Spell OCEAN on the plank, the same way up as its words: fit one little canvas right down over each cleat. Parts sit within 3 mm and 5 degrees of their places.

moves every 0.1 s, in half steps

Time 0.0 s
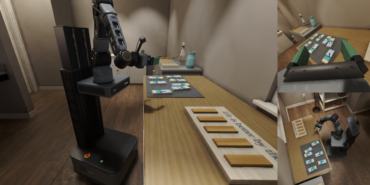C522 R519523443575506565565510425094e451457457

hold
R500506500
R500520500e500518500
R500536500e500536500
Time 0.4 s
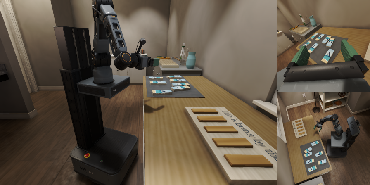C522 R519526443575506565565510424094e452458457

R500548500e502548499
R500550500e502546496
R500548500e502546496
R500538500e498542504
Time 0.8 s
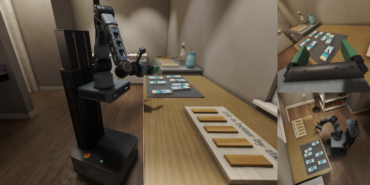C522 R519537443575506565565510425094e452468456

R500520500e494530509
R500506500
hold
hold
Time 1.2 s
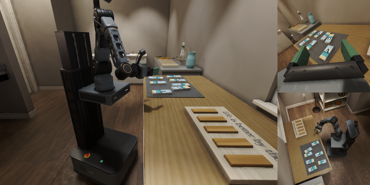C522 R519538443575506565565510425094e451472457

hold
hold
B499500497
B498500489
B495500478
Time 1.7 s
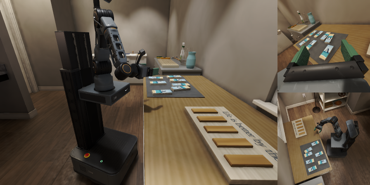C522 R518538442576506565564510424094e451472457

R499500498 B493500467
B491500458
R499500498 B489501449
B487501440
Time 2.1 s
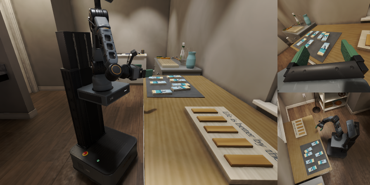C522 R509538433583506556555510417094e444472455

B486501434
R499500498 B484501429
B483501424
B482501419
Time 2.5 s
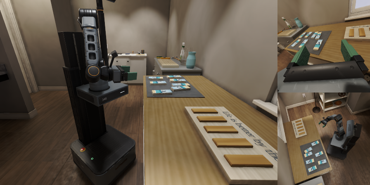C522 R489538419592506538537510408094e430472454

B482502416
B481502415
B481502417
B482502418
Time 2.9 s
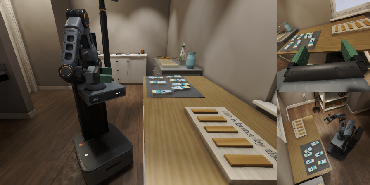C522 R463538408599506514514510401094e414472457

B483502420
B483501424
B484501431
B486501436
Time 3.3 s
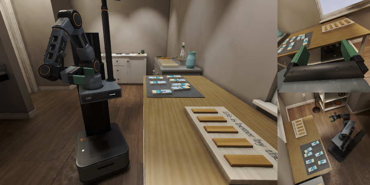C522 R438538404599506492492510401094e401472462

B488501444
R502500499 B490501453
B492501462
B494501471
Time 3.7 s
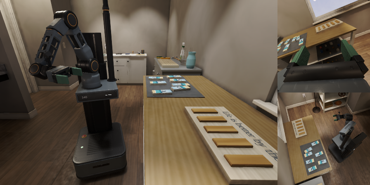C522 R421538405597506478477510403094e393472467

R502500499 B496501481
R503500500 B498501491
B501500491
B506500480
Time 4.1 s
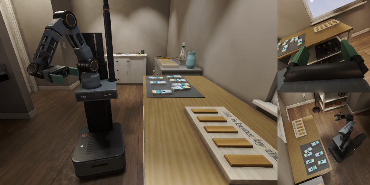C522 R417538405596506474474510404094e391472469

B511500462
B516500446
R497500500 B519499433
B521499425
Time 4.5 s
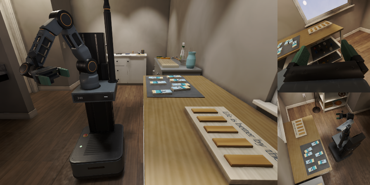C522 R404538398592506462461510408094e387472465

B521499421
B521499424
B520499428
B518499437
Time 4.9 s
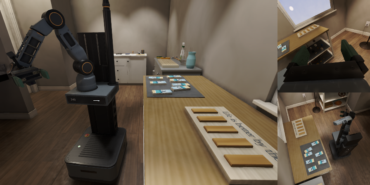C522 R381538391582506444443510418094e378472460

B514499449
B510500465
B505500484
R503500500 B502500499
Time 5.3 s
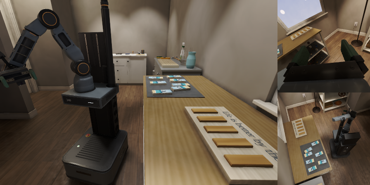C522 R368538390576506435435510425094e373472459

B502500509
R502500499 B504500516
B505500523
R502500499 B506500528
